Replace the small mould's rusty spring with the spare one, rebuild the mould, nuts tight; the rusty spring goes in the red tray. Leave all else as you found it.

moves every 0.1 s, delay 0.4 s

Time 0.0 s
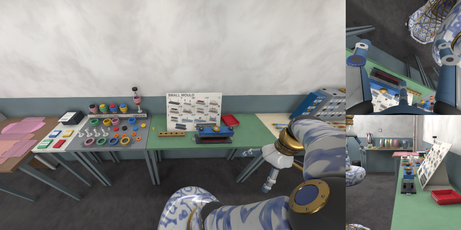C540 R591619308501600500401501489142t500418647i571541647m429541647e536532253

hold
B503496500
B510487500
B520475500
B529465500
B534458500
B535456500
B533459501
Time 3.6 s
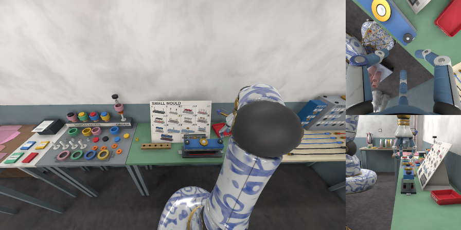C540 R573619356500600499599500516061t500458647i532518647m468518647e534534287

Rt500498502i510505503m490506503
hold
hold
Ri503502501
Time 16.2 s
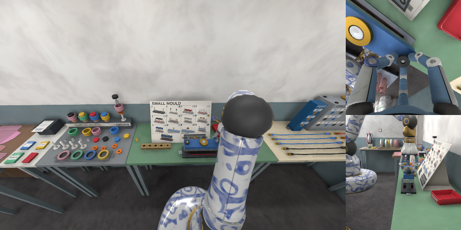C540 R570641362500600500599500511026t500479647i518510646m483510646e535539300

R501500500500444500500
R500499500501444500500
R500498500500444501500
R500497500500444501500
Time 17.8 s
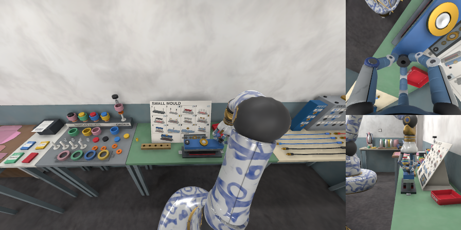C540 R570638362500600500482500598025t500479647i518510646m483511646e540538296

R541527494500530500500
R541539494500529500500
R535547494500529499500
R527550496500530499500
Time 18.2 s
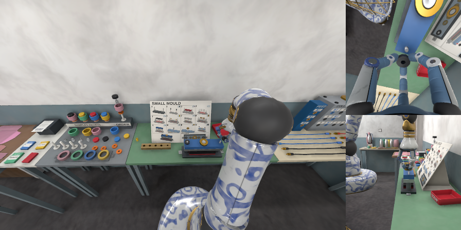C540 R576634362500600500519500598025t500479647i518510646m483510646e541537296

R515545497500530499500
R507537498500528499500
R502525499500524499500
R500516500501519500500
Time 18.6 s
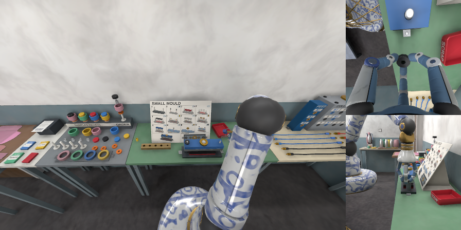C540 R593650359499600500560501580025t500479647i518510646m483510646e548544306

R500508500501511500500
R500502500
hold
hold
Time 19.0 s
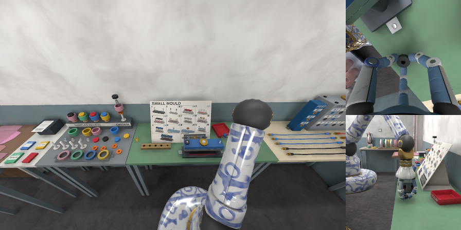C540 R597666358500600499587500549025t500479647i518510646m483510646e552551315

R500501500
R500503500
Ri479486487
hold
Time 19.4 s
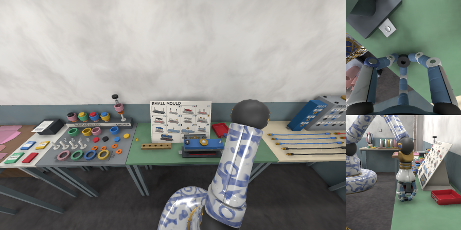C540 R597668358500600500591500540025t500479647i518510646m483510646e552552316

hold
R499501499t500510496i488493495m511492495
Rt500501500i499500500m500499500
R500501500t500499500i500501500m499500500
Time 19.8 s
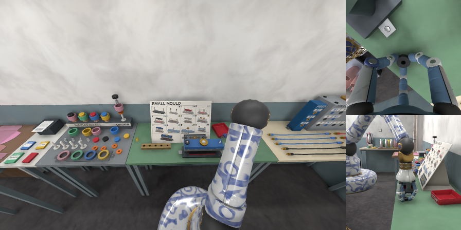C540 R598669358500600500591500541025t500480647i518510646m483510646e552552317

Rt500499500i501501500m499501500
R500501500t500498499i501501499m499501499
Rt500498500i502501500m498501500
Rt500491500i508504500m492504500
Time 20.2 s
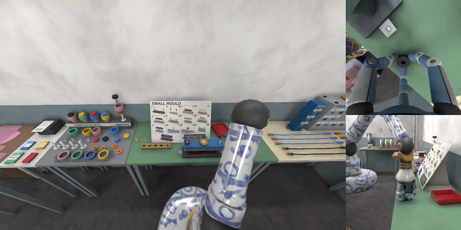C540 R597668358500600500591500541028t500478647i519511647m482511647e552552316

Rt500489500i510506500m488506500
Rt500489500i510506500m487507500
Rt500496500i508505500m490506500
Ri506503500m493504500
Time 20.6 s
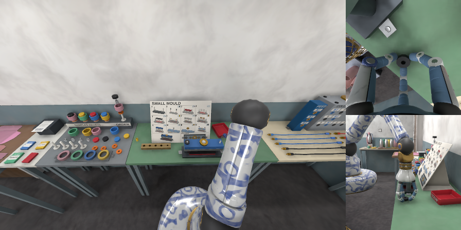C540 R597669358500600500591500541032t500476647i521512646m480512646e552552316

R500498500500503500500m496502500
R500492500500508500500i502501500m499501500
R500482500500514500500i498499500m503498500
R499470500499520500500i496498500m505497500
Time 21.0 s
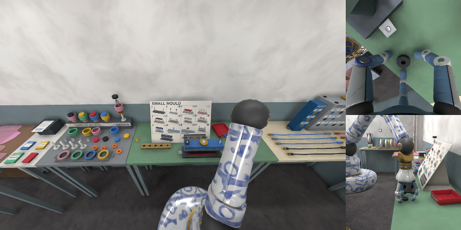C540 R597669358500600500591500541057t500465647i531518646m467519646e552552316

R495458500499524500500
R489449501500525500500
R480446501500525500500
R469451501499525500500
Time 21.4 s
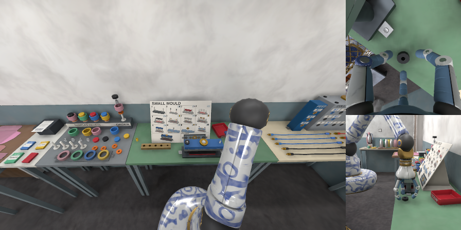C540 R597663358500600500597500526059t500465647i533519646m467519646e550551315

R458459501499525500500
R449469501499524500500
R444479501499524500500
R441487502499525500500
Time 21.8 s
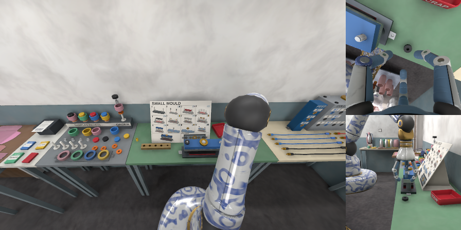C540 R591642358500600501599500489054t500465647i530517646m470517646e541543307

R439493502499525501500
R439498502499525501500
R440501502500525500500
R440504502500525500500
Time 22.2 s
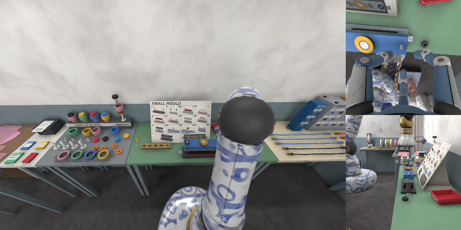C540 R568629359501600501589500454054t500465647i530517646m470517646e531536295

R442506502500526500500
R449507502500526500500
R460507501500524501500
R474506501500520501500
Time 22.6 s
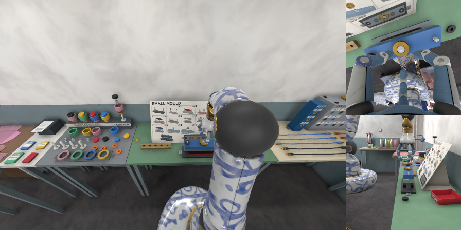C540 R542629360501600500566500425054t500465647i530517646m470517646e526534287

R486504501500514501500
R495503500500507501500
hold
hold
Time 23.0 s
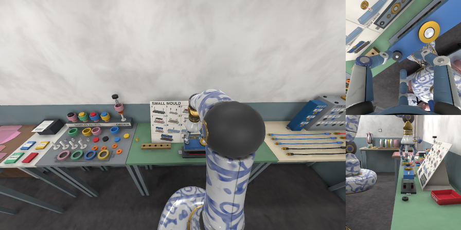C540 R522632361501600500535500406054t500465647i530517646m470517646e521534287

R500500500
hold
hold
hold
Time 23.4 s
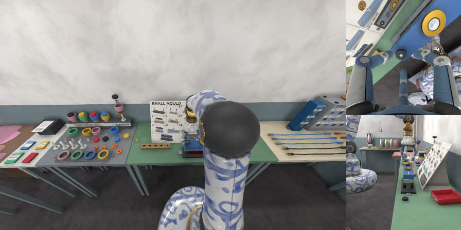C540 R519633361500600500526500403054t500465647i530517646m470517646e519534288

R499502501t500505500i497498501m503498501
R497504502t500506500
R497508502t500506500i496498500m504498500
R498512501t500503499i497498499
R499516501t500508497i490494496m510494496
R499518500t500502499i498499499m502499499
R500514500t500505499i494496498m507496498
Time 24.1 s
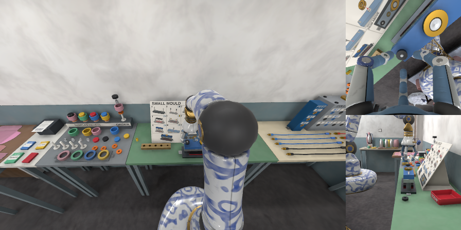C540 R519634361500600500526500403048t500469647i528516647m472516647e519535288

R500508500t500496502i503502502m497502502
R500504500
hold
Rt500495501
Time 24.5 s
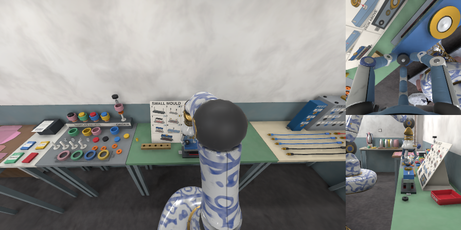C540 R518641362500600500526500403033t500476645i521512645m478512645e517536292

Rt500494501i503502501m497502501
Rt500500501i500500501m500500501
R500500499t500502501i498499501m502498501
R499499499500499500500t500503501m503498501
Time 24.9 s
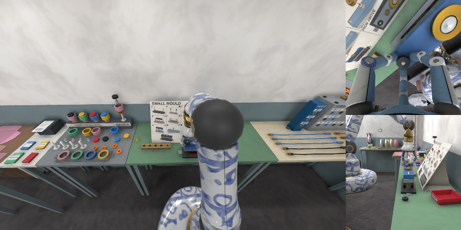C540 R518642362500600500526500403035t500475646i522513646m478513646e516536293

R499499499t500504500i496498500m504498500
R500499500500499500500t500505500i496498500m505497500
R500499500500499500500t500505500i496498500m505497500
R500500500500499500500t500501499i499499499m502499499
R500500500499498500500t500509496i488493494m512493494
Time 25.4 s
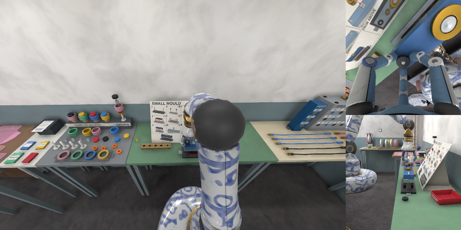C540 R518642362500600500527501404032t500476647i521512647m479512647e516536292

Rt500518491i478487486m522487486
R500500500500499500500t500524487i472483481m528484480
Rt500522488
R500499500500499500500
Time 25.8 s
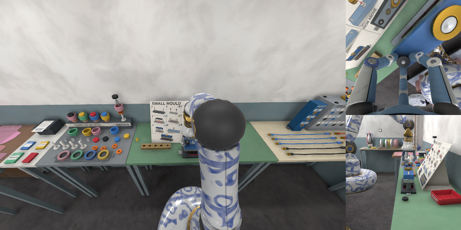C540 R518642362500600500528500404028t500478647i519511647m482511647e517536292

R500499500500497500500
R500499500500490500500
R500499500500481500500
R500499500500465500500
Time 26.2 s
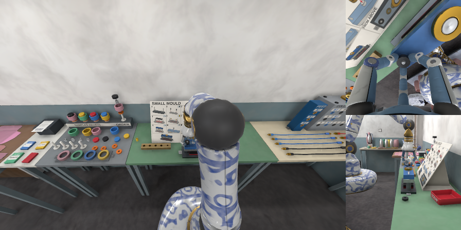C540 R518642362500600500530500405025t500480646i518511646m483510646e516536292

R500499500500451500500
R500498500500446501500
R500498500500444501500
R500499500500444501500
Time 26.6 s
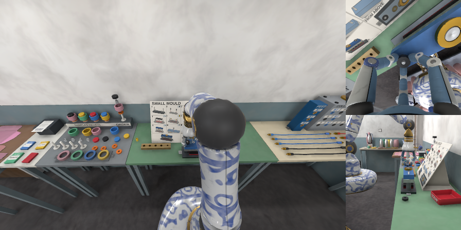C540 R518642362500600500550500413025t500480646i518511646m483510646e517536292

R500499500500444501500
R500498500500444501500
R500498500500448501500
R500499500500467500500
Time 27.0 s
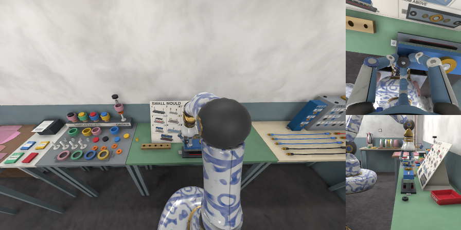C540 R518642362500600500597500476025t500480646i518511646m483510646e519536293

R500499500500488500500
hold
hold
R500499500500500500500
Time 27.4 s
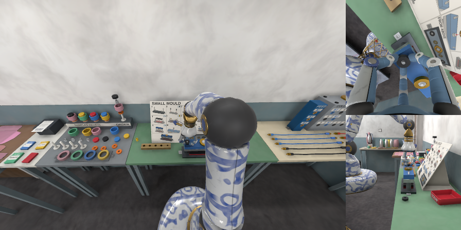C540 R518642362500600500586500550025t500480646i518511646m483510646e522536293

hold
R499499500t500511495i486491492m515492492
Rt500501500i499500500m501500500
R497499502t500499500i501500500m499500500
R494499505t500498500i501500500m499500500
R492500510t500498499i502500499m500500499
R492500515t500497500i503501500m502500499
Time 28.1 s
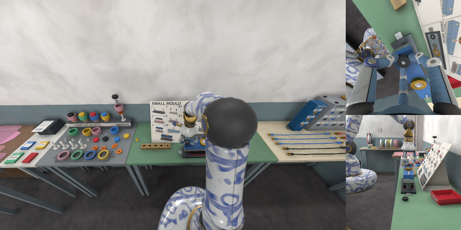C540 R518642362500600500584500555025t500480646i518511646m483510646e522536293

R490501517t500491500i508504500m499502498
R487501516t500492501i508504501
R484501510
R482500503t500498500m501495498
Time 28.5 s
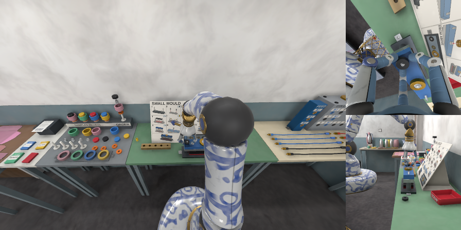C540 R516642364500600500584500555034t500477646i519511646m474514648e521536295

R482500494t500499500
R485500486t500499500
R493500480m495492500
R504501479m490494502
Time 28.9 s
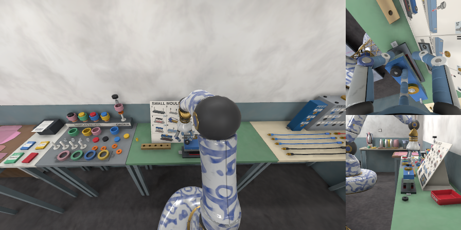C540 R512642370500600500584500555048t500469646i527515646m472520647e518539299

R512502484m487498504
R517502492m488503504
R517502499m490505504
R515500506m494507503
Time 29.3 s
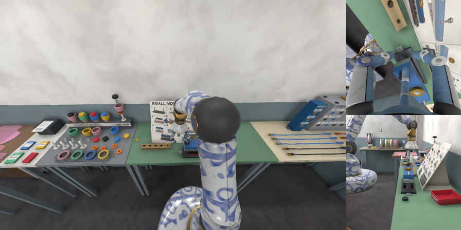C540 R506641366500600500583500555042t500468646i527516646m481514643e518538296

R511500511m498507502
R506500515m501506501
R499500516m505504500
R492500516m506501499
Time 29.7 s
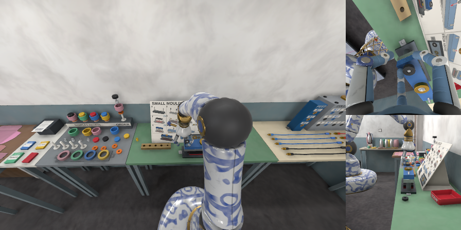C540 R511642362500600500584500555049t500468646i527516646m468510646e520536293

R486500511m509500498
R481500503m510497498
R481500494m509494498
R485500486m507493498
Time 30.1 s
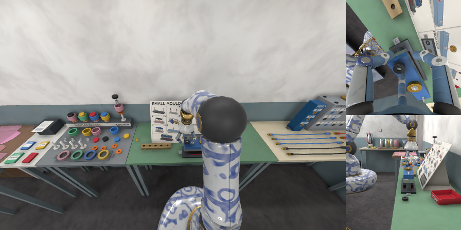C540 R514642367500600500584500554055t500468646i527516646m462518648e520538297

R492500480m501489499
R502501478m494490501
R511502483m487494503
R516502490m485501505
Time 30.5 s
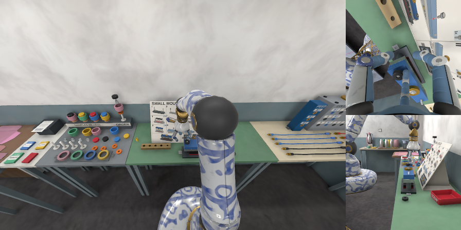C540 R508642369500600500584500555051t500468646i527516646m475525646e517539299

R517502499m485507505
R515502506m487507504
R512501511m493511503
R506500515m499510502
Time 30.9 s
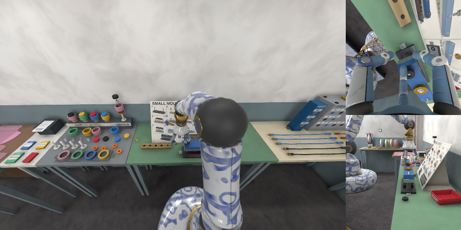C540 R508641363500600500584500555039t500468646i527516646m482507642e519536294

R499500516m503507501
R493500515m505502500
R487500510m506499499
R482500503m507497498
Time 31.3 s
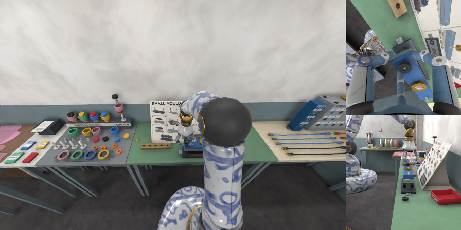C540 R514641364500600500584500554053t500468646i527516646m463512647e520537294

R482500494m506495498
R485500486m505494499
R493500480m500490500
R503501478m493490501
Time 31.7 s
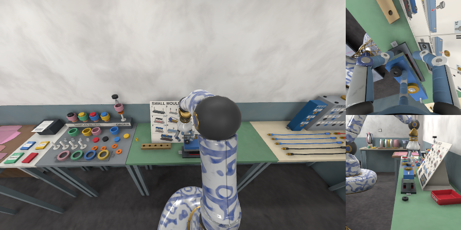C540 R512641370500600500584500555053t500468646i527516646m467522648e518539299

R512502483m487494503
R517502491m485501504
R518501498m487507504
R517501502m491509503
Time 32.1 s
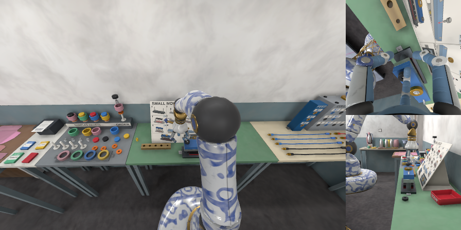C540 R506641366500600500583500555043t500468646i527516646m484519644e518538296

R516500503m496508501
R515500500m498504500
R511499498m504501499
R506499498m506500499
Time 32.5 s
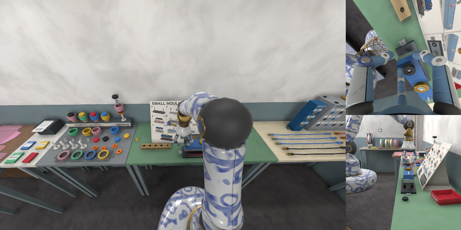C540 R511641362500600500584500555048t500468646i527516646m469509646e520536293

R502499499
hold
hold
hold
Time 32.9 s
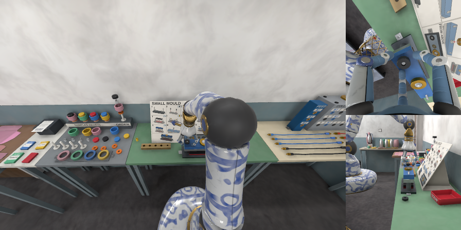C540 R517641362500600500584500554052t500468646i527516646m466516647e522536293

Rt500505500i495498500m505497500
R500500500500499500500t500511500i491495500m509495500
R500500500500498500500t500512500i490494500m510494500
Rt500511500i490494500m511494500
R500500500500499500500t500502499i496498498m504498498
R500500500500499500500t500507496i490494494m509495495
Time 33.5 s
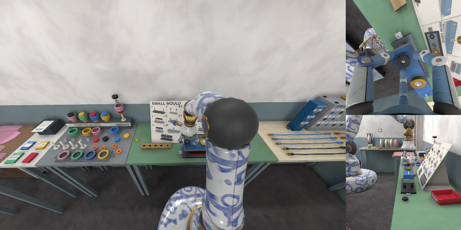C540 R518641362500600500584500555046t500469646i527515646m472516647e522536292

R500500500500498500500t500513493i483490490m517490490
Rt500516492i480488488m519489489
R500500500500499500500m519489489
R500500500500495500500m519489489
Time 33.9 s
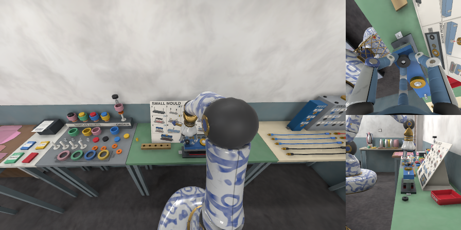C540 R518641362500600500583500556028t500479647i519511647m481511647e522536292

R500499500500476500500
R501499500500456501500
R500500500500446501500
R500500500500444500500
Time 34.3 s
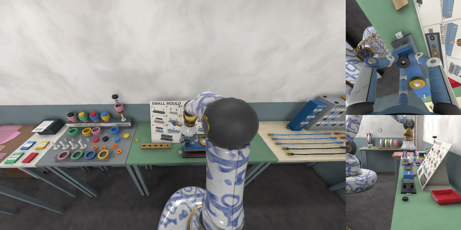C540 R518641362500600500581500558025t500480646i518510646m482510646e522536292

R500499500500444500500
R500498500500444501500
R500497500500444501500
R500496500500447500500
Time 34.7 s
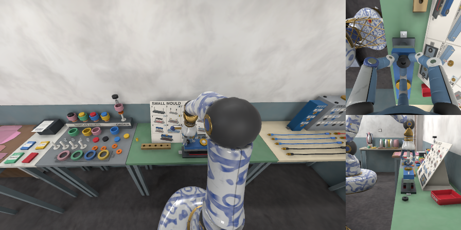C540 R518641362500600500539500592025t500480646i518510646m482510646e523535292

R500497500500467500500
R500499500500488500500t500516492i480487488m520489489
hold
hold
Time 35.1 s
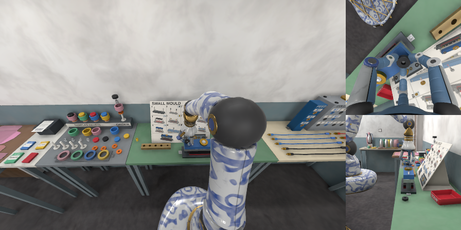C540 R518640362500600500458500591025t500480646i518510646m482510646e525535292

R500493500500502500500
R500487500500504500500
R495485498500506500500
R488488495500507500500
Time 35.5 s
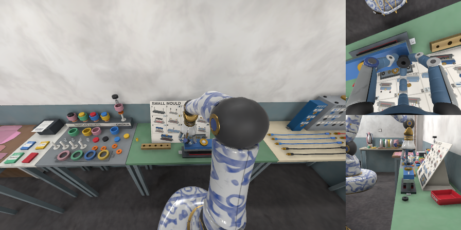C540 R518640362500600500433500574025t500480646i518510646m482510646e526535292

R476500490500507500500
R466513486500507500500
R461528484499507500500
R461539484500506500500
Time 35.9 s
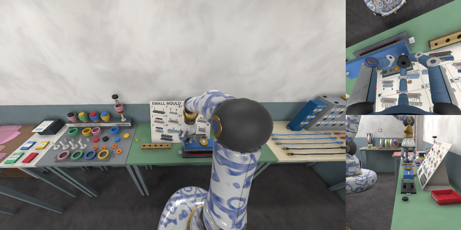C540 R517636361500600500437500577025t500480646i518510646m482510646e526535290

R467547486500506500500
R475550489500507500500
R484546494500507501500
R493537497500507501500
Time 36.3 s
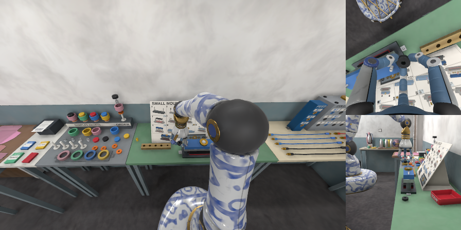C540 R504641356500600500445500584025t500480646i518510646m482510646e523535290

R498525499501506501500
R500516499501504500500
R501507500500502500500
hold
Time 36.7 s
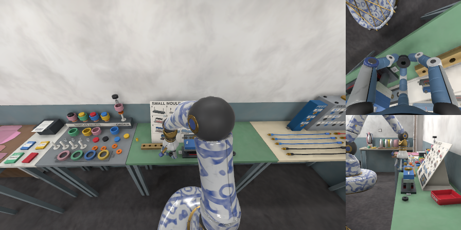C540 R492661352501600499454501589025t500480646i518510646m482510646e515540300

hold
Rt500508496i490493495m510494495
R500501500t500501500i499500500m500500501
Rt500499500i501501500m499500500
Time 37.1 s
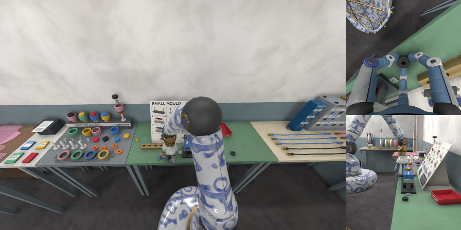C540 R492669351500600500460500592025t500480646i518510645m482510645e513543305

Rt500499500i501501500m499501500
Rt500498500i501501500m498501500
Rt500498500i502501500m498502500
Rt500490501i509505501m491505501
Rt500486501i513508501m487508501
Rt500485500i514508501m486508501
Rt500488500i511507501m489507501
